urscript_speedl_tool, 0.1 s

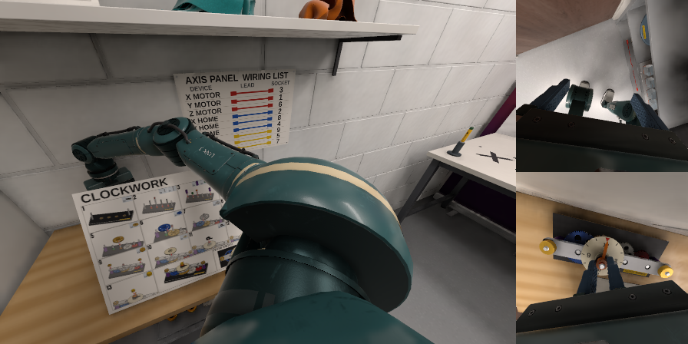R -449 435 437, 1 100 0, 67 0 75, 19. L -284 647 -115, -8 99 8, 18 -7 98, 110. Base. Head -72 34. Camera 1312, 0 57 82, 100 0 0

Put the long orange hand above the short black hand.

speedl(in_tool([0.000, 0.000, 0.000, 0.00, 0.00, 0.00]), a=5) # right
rq_move(254) # right
speedl(in_tool([0.000, 0.000, 0.000, 0.00, 0.00, 0.00]), a=5) # left
rq_move(0) # left
set_base([0.000, 0.000, 0.00])
set_head([0.00, 0.00])
